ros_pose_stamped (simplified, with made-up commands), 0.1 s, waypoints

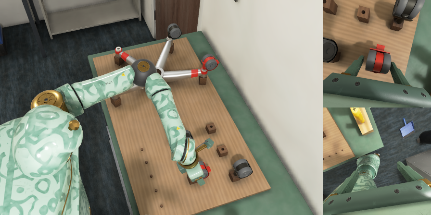R 332 -244 306, 0 0 -100, 0 -100 0, 110. L 541 94 70, 32 6 -95, 17 -98 -1, 73. Base. Camera 324 -441 1189, 10 60 -80, 99 -15 1
right_pose: {position: {x: 0.3321, y: -0.2439, z: 0.3056}, orientation: {x: -1.000, y: 0.000, z: 0.000, w: 0.000}}
right_gripper: {position: 0.1100}
left_pose: {position: {x: 0.5414, y: 0.0940, z: 0.0697}, orientation: {x: -0.983, y: -0.086, z: -0.163, w: 0.018}}
left_gripper: {position: 0.0732}
base: {forward: 0.0000, left: 0.0000, turn_left: 0.000}

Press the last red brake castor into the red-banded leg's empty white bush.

right_pose: {position: {x: 0.3320, y: -0.2438, z: 0.3055}, orientation: {x: -1.000, y: 0.000, z: 0.000, w: 0.000}}
left_pose: {position: {x: 0.5415, y: 0.0942, z: 0.0700}, orientation: {x: -0.983, y: -0.086, z: -0.164, w: 0.018}}
left_gripper: {position: 0.0332}
base: {forward: -0.0003, left: -0.0002, turn_left: 0.000}
